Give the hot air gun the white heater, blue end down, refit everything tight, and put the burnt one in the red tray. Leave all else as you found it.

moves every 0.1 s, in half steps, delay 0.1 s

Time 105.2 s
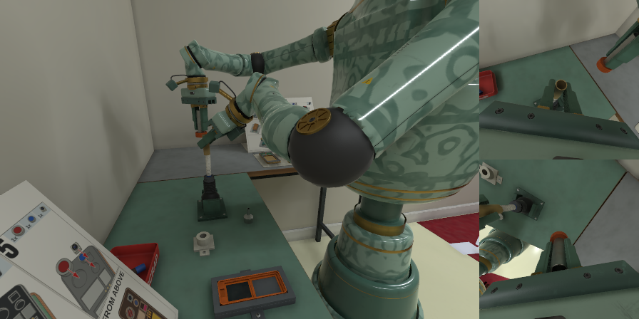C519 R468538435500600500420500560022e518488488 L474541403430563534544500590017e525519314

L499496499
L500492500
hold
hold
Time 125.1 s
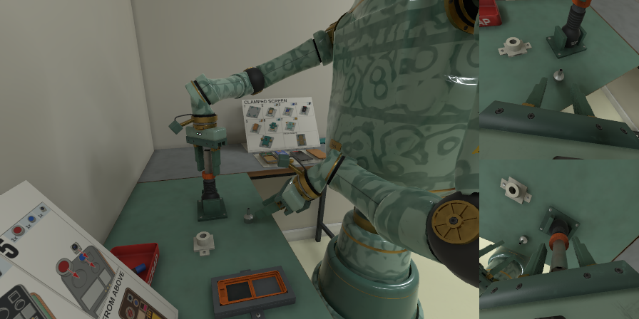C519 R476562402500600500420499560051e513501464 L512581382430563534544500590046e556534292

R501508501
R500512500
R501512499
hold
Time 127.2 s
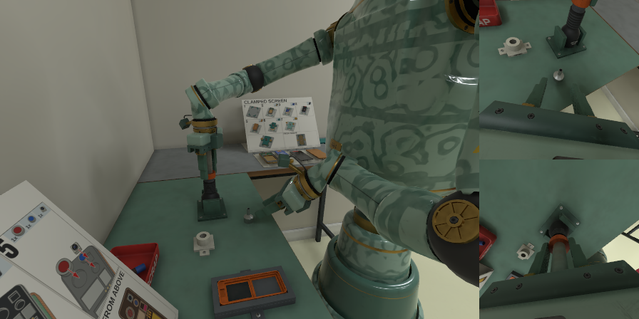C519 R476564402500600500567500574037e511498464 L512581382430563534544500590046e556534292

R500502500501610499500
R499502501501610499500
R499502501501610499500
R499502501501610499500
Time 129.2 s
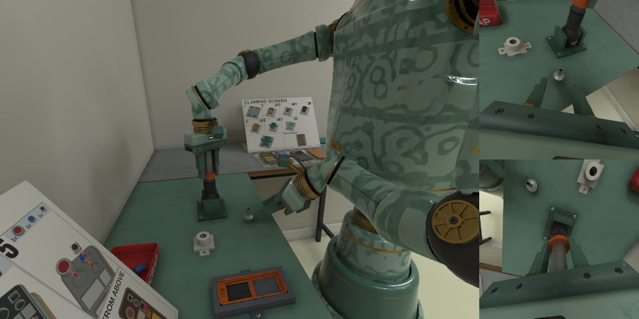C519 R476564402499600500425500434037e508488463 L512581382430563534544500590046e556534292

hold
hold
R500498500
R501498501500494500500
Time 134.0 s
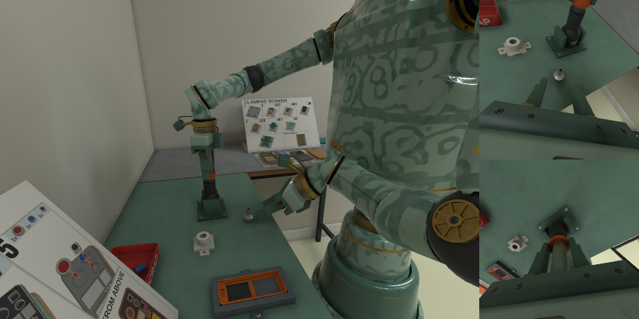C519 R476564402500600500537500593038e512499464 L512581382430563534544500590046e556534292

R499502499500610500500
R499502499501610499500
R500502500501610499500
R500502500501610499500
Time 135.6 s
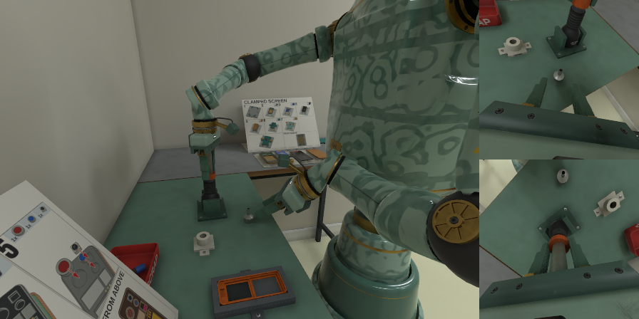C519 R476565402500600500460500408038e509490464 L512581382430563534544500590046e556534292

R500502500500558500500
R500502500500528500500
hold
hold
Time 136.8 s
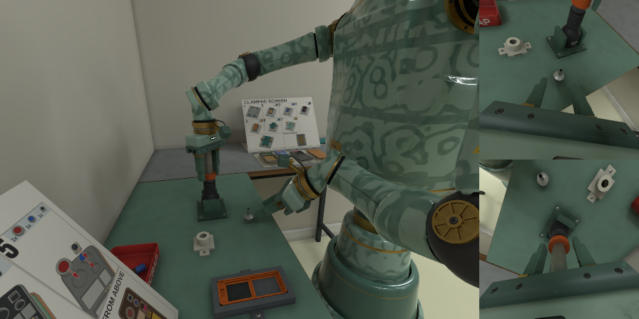C519 R476565402500600500461500408051e509490464 L512581382430563534544500590046e556534292

R500498500500400500500
R500498500500392500500
R500500500500390500500
R500500500499392501500
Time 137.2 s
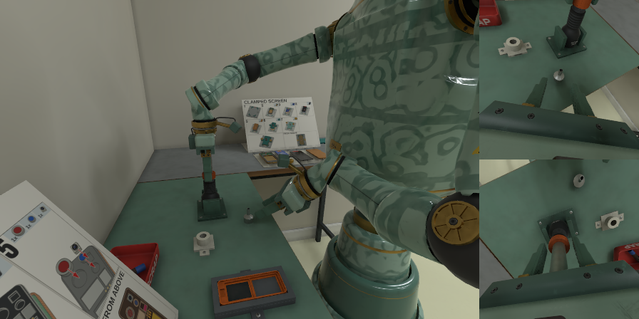C519 R476565402500600500528500404051e509492464 L512581382430563534544500590046e556534292

R500500500499392501500
R500498500500390500500
R501500499500390500500
R501500499500392500500
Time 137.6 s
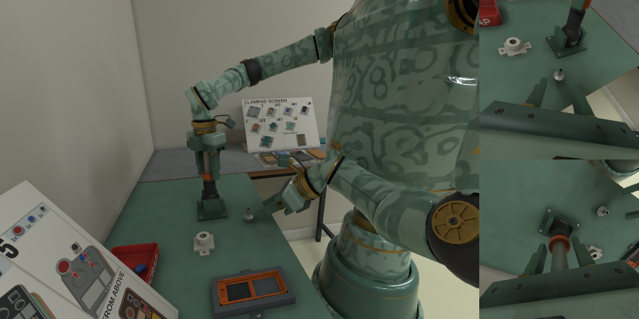C519 R476565401500600499588499453051e510494464 L512581382430563534544500590046e556534292

R500500500500392500500
R500498500500390500500
R500498500499390501500
R501498499499392501500
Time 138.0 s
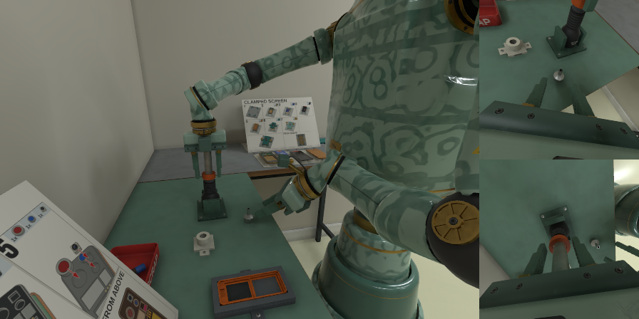C519 R476565401501600500596499529051e511497464 L512581382430563534544500590046e556534292

R503500500500392500500
R500500500500390500500
R500500500499390501500
R500500500499390501500
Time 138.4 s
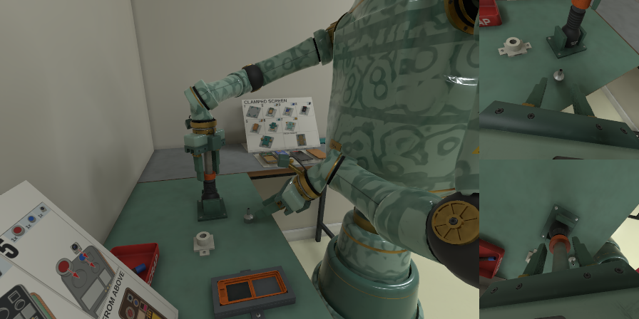C519 R476565401500600500537500593051e512499464 L512581382430563534544500590046e556534292

R501500501499392501500
R503498500500392500500
R503498500500390500500
R501498499500390500500
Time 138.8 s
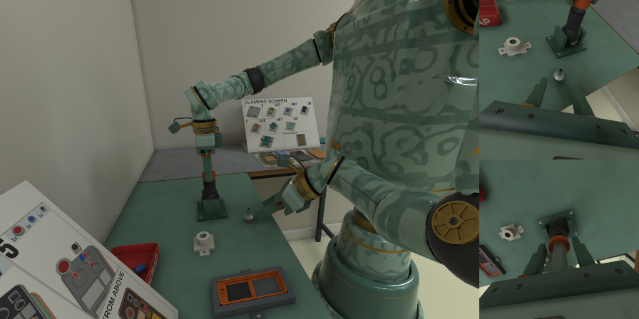C519 R477565401500600501469500595051e512501464 L512581382430563534544500590046e556534292

R500500500499394501500
R500500500499406501500
R501500501500426500500
R501498501500456500500
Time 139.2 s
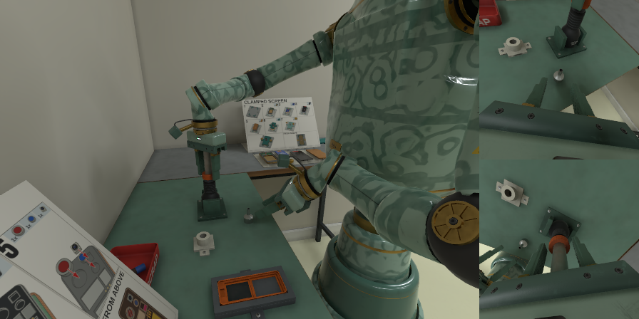C519 R476565402500600501416499555051e513503464 L512581382430563534544500590046e556534292

hold
hold
hold
R500500500500500500460
R500500500500500500460
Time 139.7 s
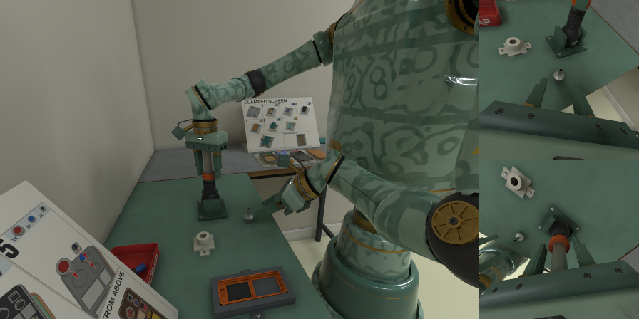C519 R476565402500600500413500549051e513503464 L512581382430563534544500590046e556534292

R501500499500500500460
R500498500500500500490
R500500500500516500490
R500500500500544500490
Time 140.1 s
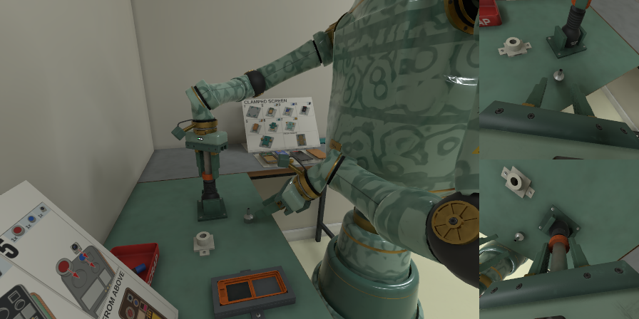C519 R476565402500600500413500549037e513503464 L512581382430563534544500590046e556534292

R500500500500572500500
R501500499500594500500
R501500499500606500500
R501500499501608499500
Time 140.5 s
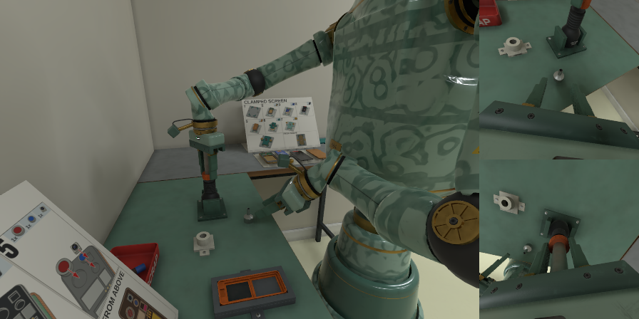C519 R476565402500600500462500592037e513502464 L512581382430563534544500590046e556534292

R500502500501608499500
R499502499501610499500
R499502499501610499500
R499502499500610500500e494484500
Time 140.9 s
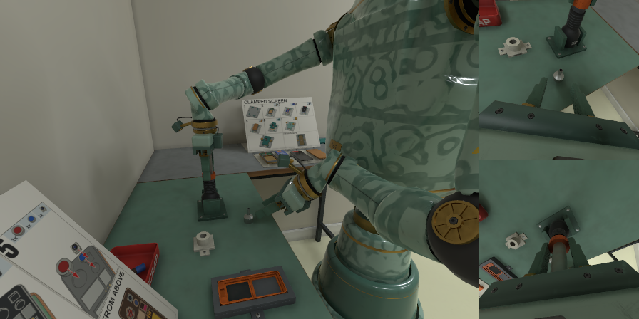C519 R476565402501600500529500596037e512500464 L512581382430563534544500590046e556534292

R499502499503610500500
R500502500501610499500
R499502499501610499500
R499502499501610499500
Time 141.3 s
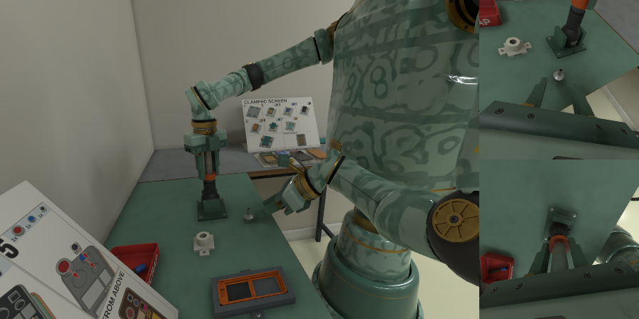C519 R476565402500600500593500537037e511497464 L512581382430563534544500590046e556534292

R499502499500610500500
R500502500500610500500
R500502500501610499500
R500502500501610499500
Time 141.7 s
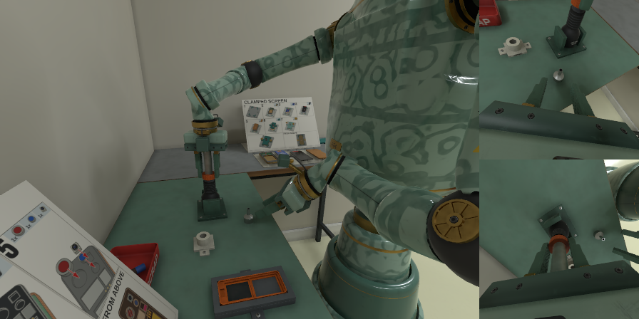C519 R476565402500600500591500459037e510495464 L512581382430563534544500590046e556534292

R500502500500610500500
R500502500500610500500
R500502500500610500500
R500502500500610500500
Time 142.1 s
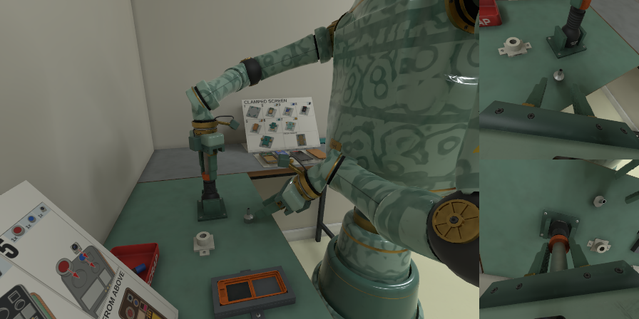C519 R476565402500600500544500410037e509493464 L512581382430563534544500590046e556534292

R500502500500610500500
R501502499500610500500
R501502499500602500500
R501502499500586500500
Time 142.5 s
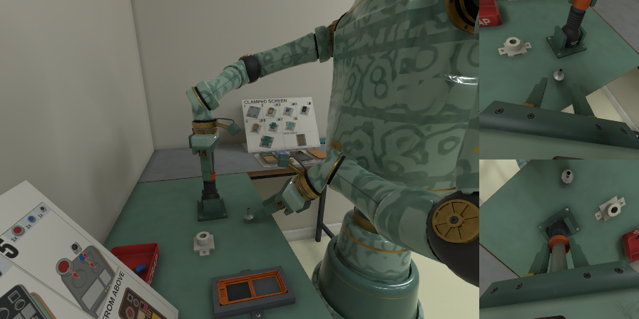C519 R476565402499600500459500409037e509490464 L512581382430563534544500590046e556534292

R501502499500560500500
R501502499500528500500
hold
hold
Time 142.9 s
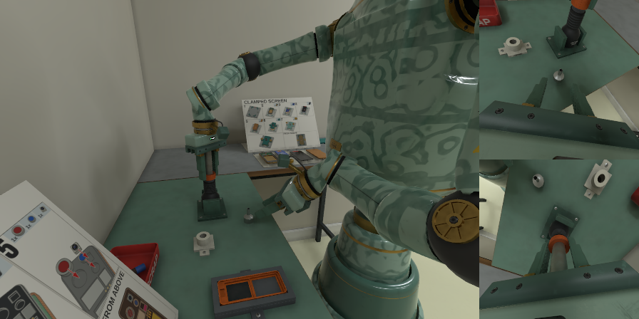C519 R476565402499600500436499423037e508489464 L512581382430563534544500590046e556534292

R501502499500500500513
hold
hold
hold
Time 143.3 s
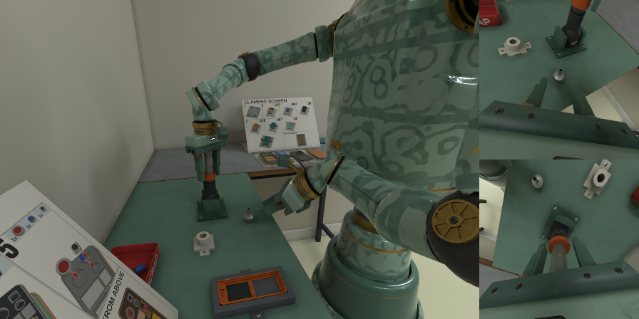C519 R476566401499600500435499424050e508489463 L512581382430563534544500590046e556534292

R501498501500494500500
R501498501500470500500
R500498500500442500500
R500500500499416499500
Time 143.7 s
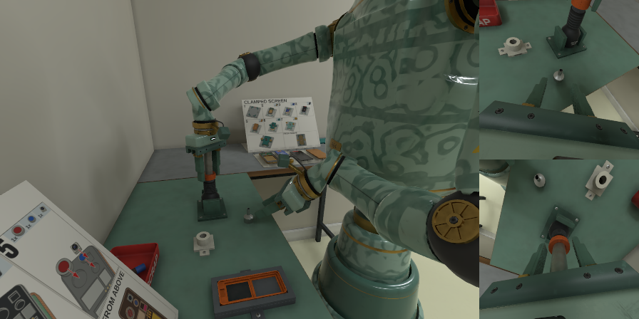C519 R477565402499600500447500415050e509490464 L512581382430563534544500590046e556534292

R500500500500400500500
R500500500500392500500
R500498500500390500500
R500498500500390500500
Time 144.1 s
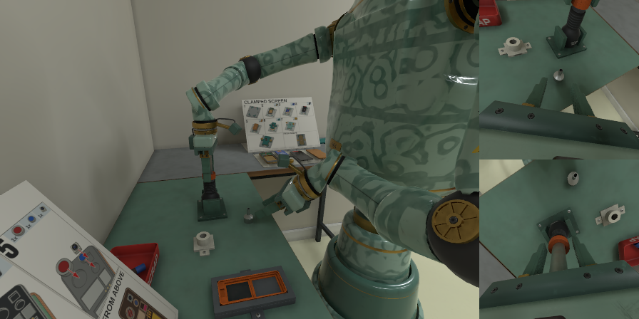C519 R476565402500600500517500401050e510493464 L512581382430563534544500590046e556534292

R500500500499390501500
R500500500499390501500
R500500500500392500500
R500498500500392500500
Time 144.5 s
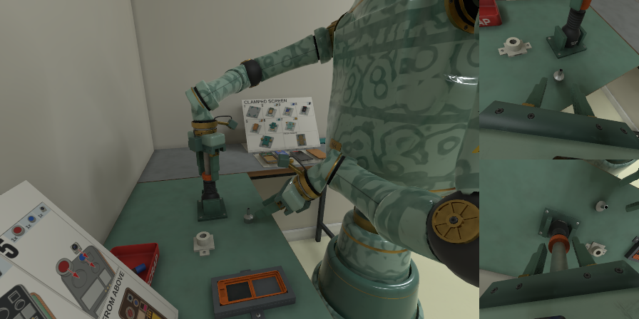C519 R476565401500600499582500443050e510496464 L512581382430563534544500590046e556534292

R500498500500390500500e500504500
R501500499499390501500
R501500499499390501500
R501498501500390500500
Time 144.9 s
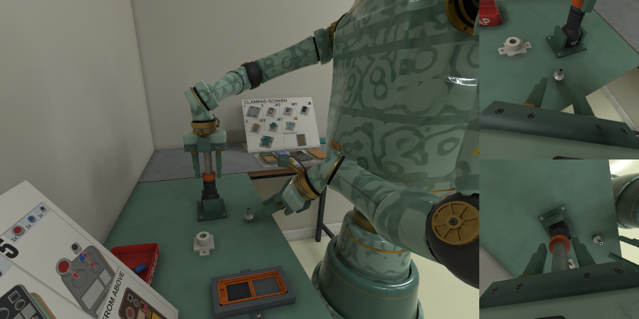C519 R476565401500600499598500519050e511497464 L512581382430563534544500590046e556534292

R501500501500390500500
R501500499499390501500
R501500499499390501500
R500498500500390500500
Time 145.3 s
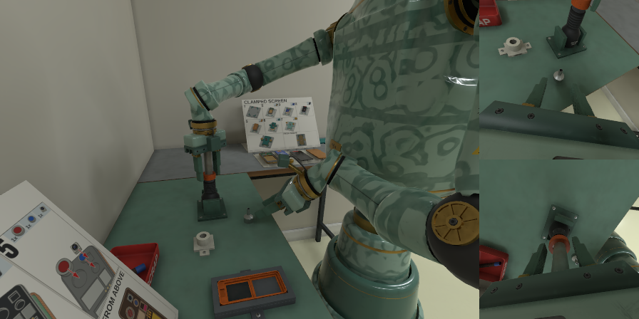C519 R476565401501600500555500584050e512500464 L512581382430563534544500590046e556534292

R501498501500390500500
R501498499499390501500
R503500500499392501500
R501500501499392501500
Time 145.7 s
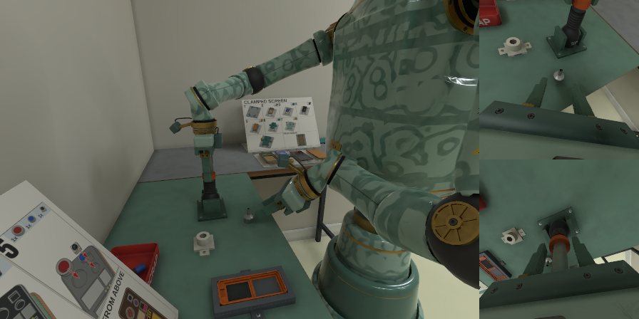C519 R477565401500600500469500595050e513502464 L512581382430563534544500590046e556534292

R500498500500394500500
R500498500500406500500
R501500499500424500500
R501500501499456501500
